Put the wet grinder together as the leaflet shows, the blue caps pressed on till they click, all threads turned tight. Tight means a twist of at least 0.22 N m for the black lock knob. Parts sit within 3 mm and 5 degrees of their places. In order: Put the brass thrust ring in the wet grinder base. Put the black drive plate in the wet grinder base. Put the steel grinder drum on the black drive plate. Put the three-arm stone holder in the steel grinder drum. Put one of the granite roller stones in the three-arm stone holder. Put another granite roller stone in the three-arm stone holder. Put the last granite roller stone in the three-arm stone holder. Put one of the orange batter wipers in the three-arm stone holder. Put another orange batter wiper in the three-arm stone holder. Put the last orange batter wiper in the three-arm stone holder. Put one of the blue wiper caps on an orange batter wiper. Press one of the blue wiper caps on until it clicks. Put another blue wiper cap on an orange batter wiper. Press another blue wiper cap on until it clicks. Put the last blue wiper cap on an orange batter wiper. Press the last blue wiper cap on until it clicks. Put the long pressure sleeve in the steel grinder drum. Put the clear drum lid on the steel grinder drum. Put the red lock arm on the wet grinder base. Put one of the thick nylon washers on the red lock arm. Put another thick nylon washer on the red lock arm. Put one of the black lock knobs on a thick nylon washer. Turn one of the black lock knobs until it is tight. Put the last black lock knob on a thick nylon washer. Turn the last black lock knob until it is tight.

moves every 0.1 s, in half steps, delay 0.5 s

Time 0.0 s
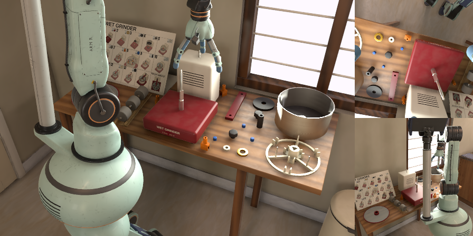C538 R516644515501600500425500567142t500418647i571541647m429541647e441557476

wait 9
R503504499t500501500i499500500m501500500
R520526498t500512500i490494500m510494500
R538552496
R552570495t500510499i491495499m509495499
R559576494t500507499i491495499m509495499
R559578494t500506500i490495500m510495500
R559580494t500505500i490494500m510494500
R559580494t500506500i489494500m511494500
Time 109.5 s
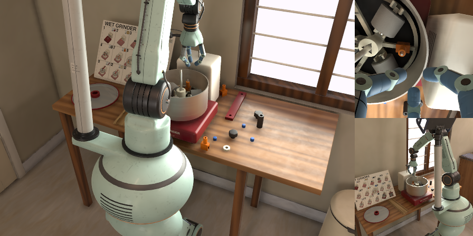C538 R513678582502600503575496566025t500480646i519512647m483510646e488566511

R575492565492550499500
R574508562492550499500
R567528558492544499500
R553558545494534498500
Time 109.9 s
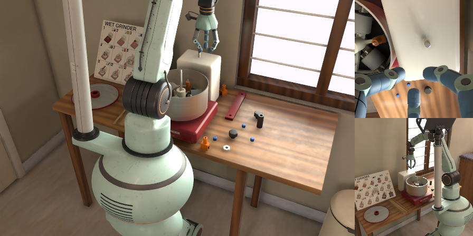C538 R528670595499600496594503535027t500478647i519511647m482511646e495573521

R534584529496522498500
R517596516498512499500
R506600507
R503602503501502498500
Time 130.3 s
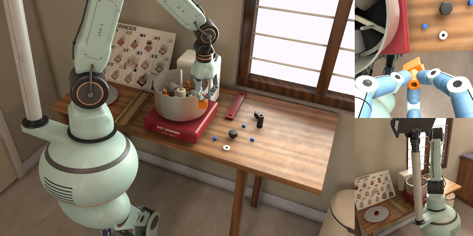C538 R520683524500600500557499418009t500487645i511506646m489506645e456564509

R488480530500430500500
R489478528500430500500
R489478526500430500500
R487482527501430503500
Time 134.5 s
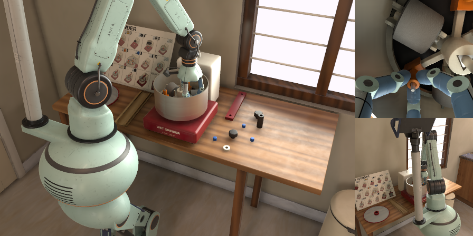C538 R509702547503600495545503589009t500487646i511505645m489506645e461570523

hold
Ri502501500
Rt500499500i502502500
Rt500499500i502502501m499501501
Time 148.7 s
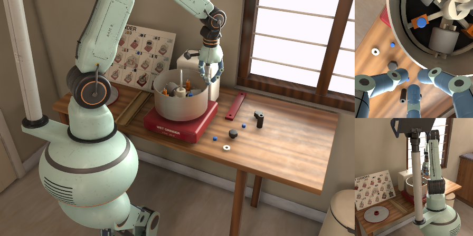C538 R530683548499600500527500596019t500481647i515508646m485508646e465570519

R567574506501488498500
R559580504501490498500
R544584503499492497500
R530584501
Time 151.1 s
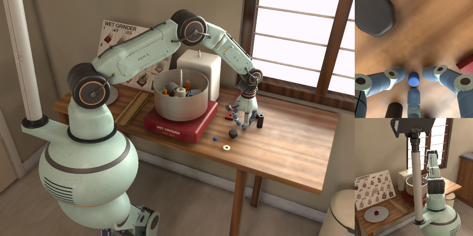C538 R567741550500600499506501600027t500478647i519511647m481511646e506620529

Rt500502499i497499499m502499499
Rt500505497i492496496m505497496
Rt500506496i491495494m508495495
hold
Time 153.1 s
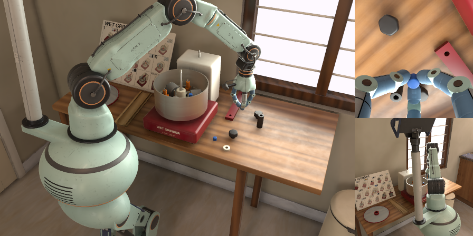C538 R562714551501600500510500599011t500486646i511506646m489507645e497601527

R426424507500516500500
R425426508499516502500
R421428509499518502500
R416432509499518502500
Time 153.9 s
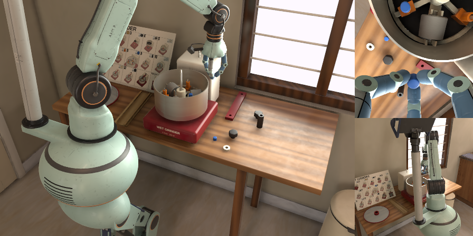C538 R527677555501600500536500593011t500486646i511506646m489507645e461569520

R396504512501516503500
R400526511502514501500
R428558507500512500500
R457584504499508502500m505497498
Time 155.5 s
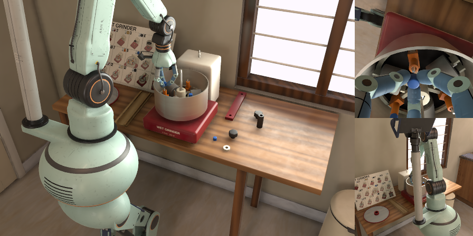C538 R483693560500600500559500581011t500486646i511507646m489507646e445563519

R499516502
R500516500
R500516500
R498516499
R500510500
hold
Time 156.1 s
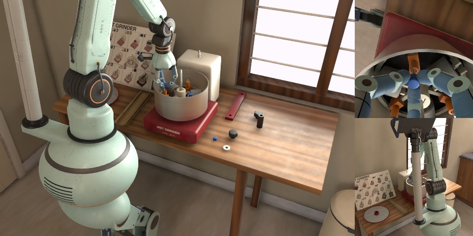C538 R483695560500600500559500581011t500486646i511507646m489507646e446564520

hold
Rt500504498i495497497m504497498
Rt500501499i498499499m502499499
Rt500499500i501501500m499501500
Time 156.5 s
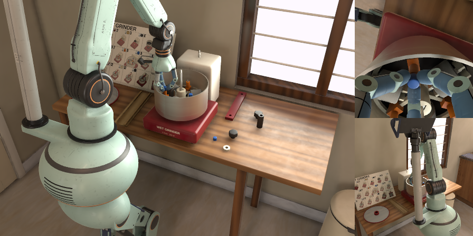C538 R483698560500600500559500581011t500486646i511507646m489507646e448565522

Rt500497500i503502500m497502500
Rt500495500i504502500m496502500
Rt500496500
Ri503502500m497502500
Rt500499500i503502500m497501500
R500498500i502501501m498501501
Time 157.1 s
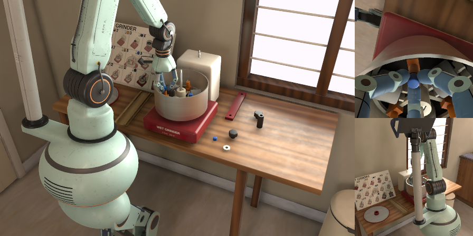C538 R483698560501600500559500581013t500485646i512507646m488508646e448565522

R500490500t500499501m498501501
R500480500
R500478500
R500482500499500502500
R502490501
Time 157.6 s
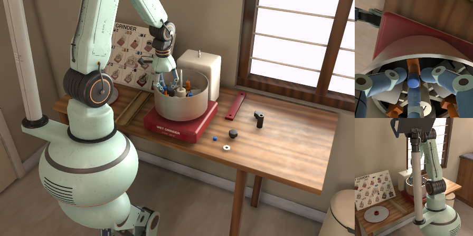C538 R483698560501600500559500581023t500480646i517510646m484510646e448565522

R502496501
hold
Rt500506500i495497500m504497500
hold
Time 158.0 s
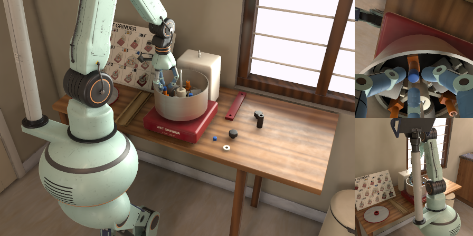C538 R483695560501600500559500581025t500479647i518510647m482510647e446564520

Rt500506500i495497500m505497500
Rt500506500i495497500m505497500
Rt500506500i495497500m505497500
Rt500506500i495497500m505497500
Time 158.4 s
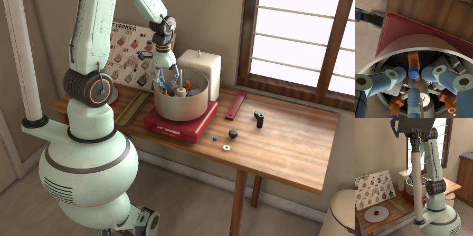C538 R483693560500600500559500580025t500479647i518510647m482511647e445563519

Rt500506499i494497499m505497499
Rt500505499i494497499m505497499
R500502500m505497500
R500508500i497498498m503499499
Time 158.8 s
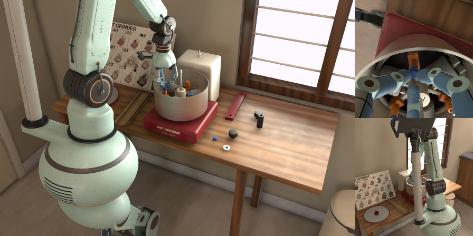C538 R483693560500600500559500581011t500488647i512507647m488507647e445563519

R500516500t500505498i494496497m505497497
R500518500t500506497i494496496m506497496
R500520500t500511494i487492492m512493492
R502526501t500523485i473484478m526485479
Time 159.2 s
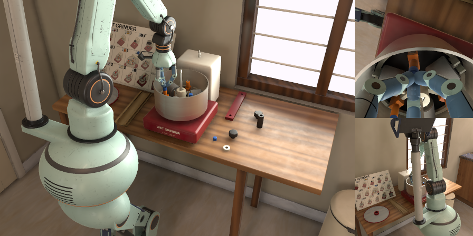C538 R483693560500600500559500581000t500493647i507504648m492504647e445563519

R504532500t500533475i462478461m536479463
R504532500i462478462
hold
Rt500532476i463478462m535479463
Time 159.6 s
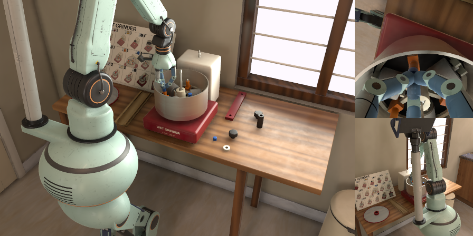C538 R483695560500600500559500581000t500493647i507504647m493504647e446564521

Rt500532475i463478461
R506528502
R506518502
R506504502
R506490502
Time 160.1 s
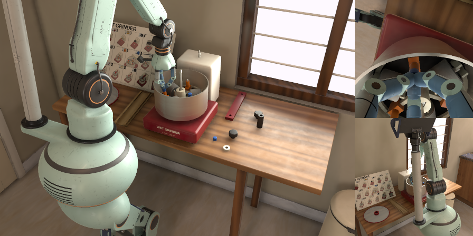C538 R482696560500600500559500581000t500495646i505503645m495503645e447564521

R504474502
R502444501m535479462
R503420497501498498500t500532476i464479462m535480463
R518414488500486500500t500522484i473484475m526485476
R540420477500470500500t500501495i494496493m505497493
R564446465500454500500t500485500i512506500m488507500
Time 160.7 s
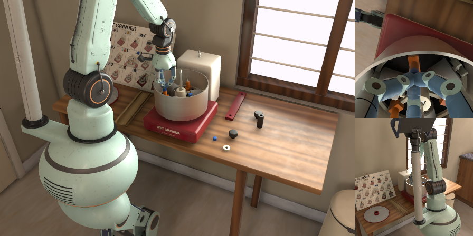C538 R483695560499600499559501581000t500495646i505503646m495503645e446564520

R579470454499440502500t500485501i514508501m486508502
R587490451499432502500
R587502451498430499500
R584514452499430497500
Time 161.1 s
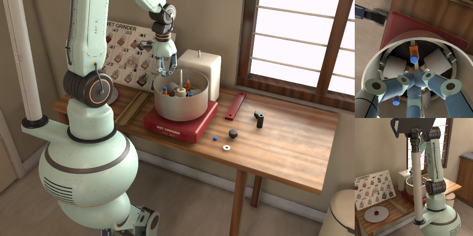C538 R485679559500600500556500583000t500495646i505503646m495503645e439560511

R577526454501432498500
R572540456501430498500
R565552462499430497500
R558568468498430499500
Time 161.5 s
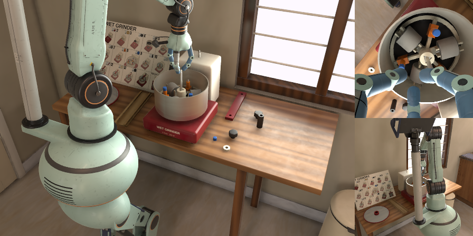C538 R501671550499600500517500599023t500480646i517509646m483509646e441560510

R548580472498434499500
R540590475501440498500
R532594479501450498500
R526600483501460498500
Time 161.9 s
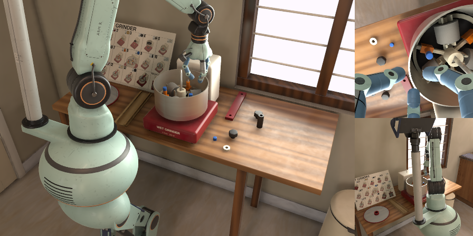C538 R518676540499600501465499594028t500479646i519511646m481511647e452563512

R519600490501470498500
R511598494501480498500
R506590496499488497500
R502572496
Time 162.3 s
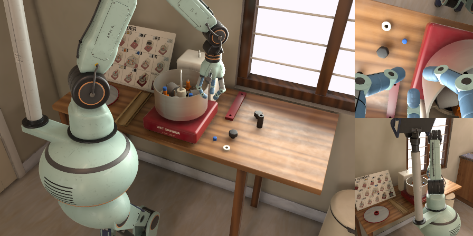C538 R529693533499600500424499565028t500479646i519511646m481511647e468571515

R501550498
R500526500
hold
hold
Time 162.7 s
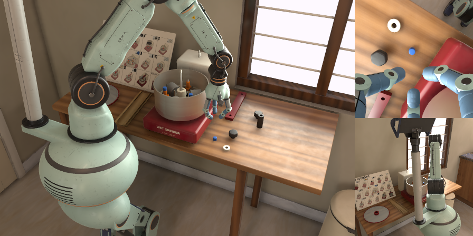C538 R534714530499600500411499545028t500479646i519511646m481511647e483582519

hold
R500522500
R500544500500498500500
R500546500
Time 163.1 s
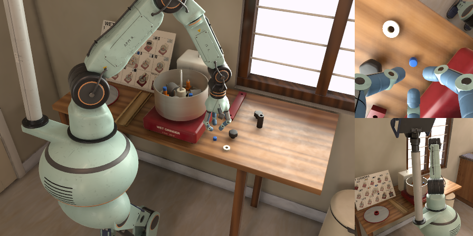C538 R534726530500600499410500543028t500479646i519511646m481511647e489589521

R500540500
R498532499
R500526500
R500524500
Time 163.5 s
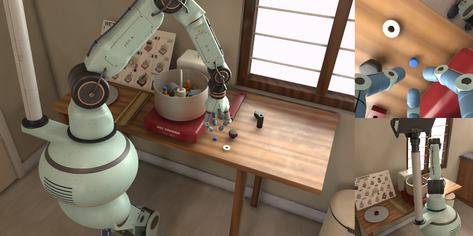C538 R534728530500600499410501543028t500479646i519511646m481511647e490590521

R500520500
R500512500
R500504500
hold
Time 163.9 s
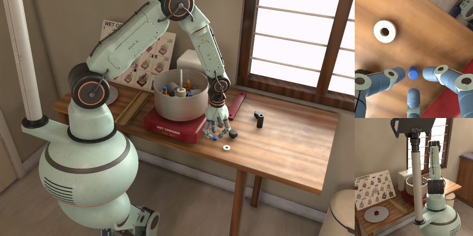C538 R534737530500600499409500542028t500479646i519511646m481511647e495596523

Rt500506500i495497500m505497500
Rt500503500i498499500m502499500
Rt500504499i494497498m506496498
Rt500506497i491495496m509495496
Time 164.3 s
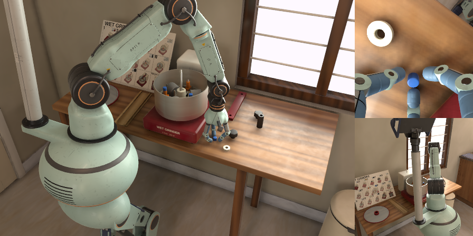C538 R534741530500600499409501542028t500479646i519511646m481511647e497599524

hold
Ri495497498
hold
hold
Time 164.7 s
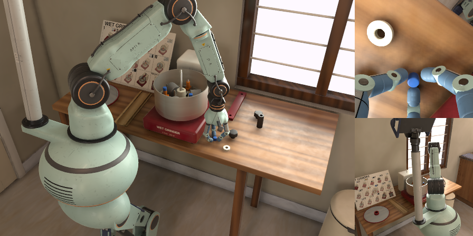C538 R534741530500600499409501542021t500482646i517509646m483509647e497599524

R500482500
R500462500
R500436500t500503499
R502412501
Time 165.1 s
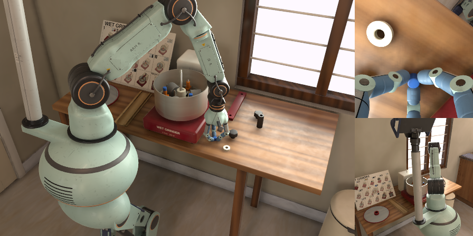C538 R534741530500600499409501542012t500485645i512507645m488507645e497599524

R499400502
R499398502
R498396504499498502500
R494398509499494502500
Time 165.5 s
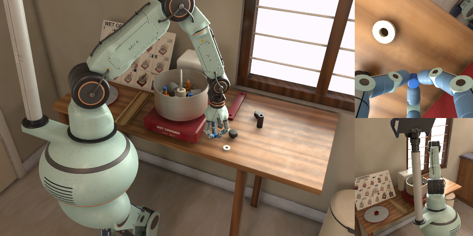C538 R534736530500600499409501542012t500485645i512507645m488507645e495596523

R491402518500490500500
R487402527500486500500
R479408537499478502500
R471416549499472502500
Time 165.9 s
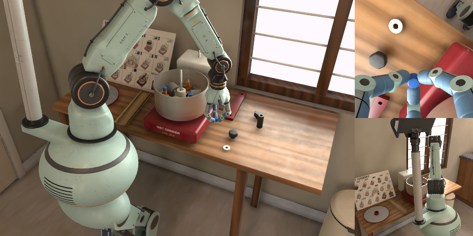C538 R534713530501600500409501542012t500485645i512507645m488507645e484583519

R464430563499468502500
R458446571502466501500
R452464582502466501500
R450480586499468502500i495498498
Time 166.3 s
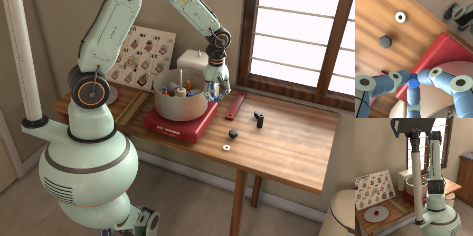C538 R532692535501600499406501534012t500485645i512507645m488507645e470572516

R449492589499468502500
R449502587502468501500
R451520584502470501500
R459538570502476501500
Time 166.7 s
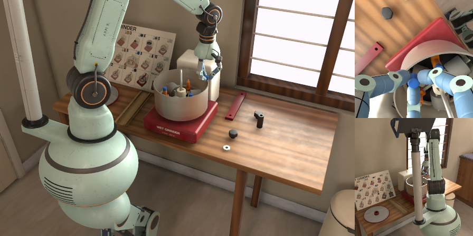C538 R523677549501600500400501510012t500485645i512507645m488507645e458566516

R476556542502486501500i496497498
R493566512
R500558500
R501544498502500501500
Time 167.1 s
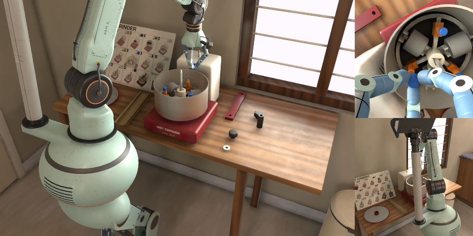C538 R512676569501600499401501485012t500485645i512507645m488507645e454567521

R500524500
R500508500
hold
hold
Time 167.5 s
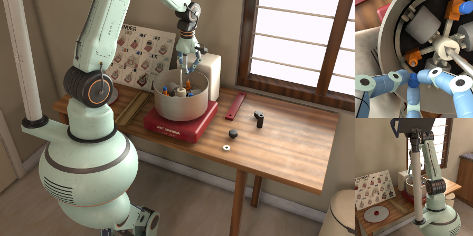C538 R507689576500600499403500476012t500485645i512507645m488507645e457571529

R502506501
R502512501498500499500
R502514501
R500514500i495498498
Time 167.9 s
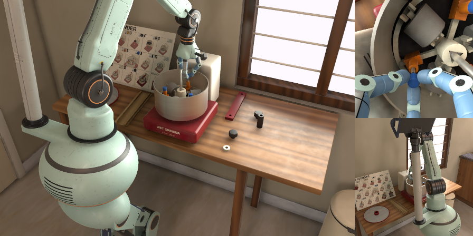C538 R507693576500600500403500476012t500485645i512507645m488507645e459573531

R500514500
R500514500
Rm504497498
R500504500
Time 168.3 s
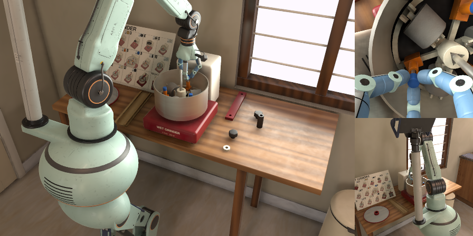C538 R507695576500600499403500476012t500485645i512507645m488507645e460573532

hold
R500500500
Rt500502499i497498498m503499499
Rt500501500i499499500m501500500
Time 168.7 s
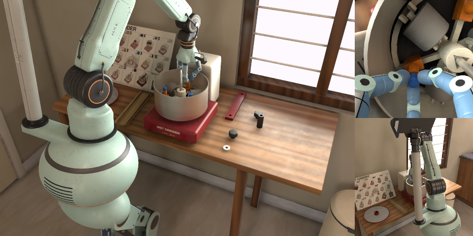C538 R507698576501600499403500476012t500485645i512507645m488507645e461575533

Rt500499500i501501500m499500500
Rt500497500i502501500m498501500
Ri502501500
hold
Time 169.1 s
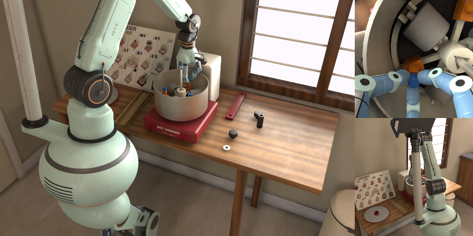C538 R507698576501600499403500476012t500485645i512507645m488506645e461575533

R500498500t500498501i502501501m498502501
R500490500t500498501i503502501m497502501
R500480500t500498501m497502501
R500478500t500498501i503501501m498502501
